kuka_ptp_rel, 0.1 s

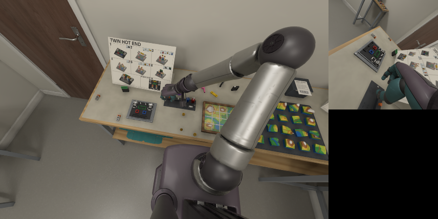R joints 17 48 37 114 40 14 -122, 448 203 82, 13 0 -99, 5 100 1, 17, tips 15 24 125, 15 70 125, 6 43 74, -10 40 66, -21 39 60. Torso joints 775. Base. Camera 6 163 791, 46 7 -88, 14 -99 0

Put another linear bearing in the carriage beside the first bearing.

PTP_REL {A1 4.26, A2 0.00, A3 0.50, A4 0.77, A5 -1.47, A6 1.00, A7 -2.26}
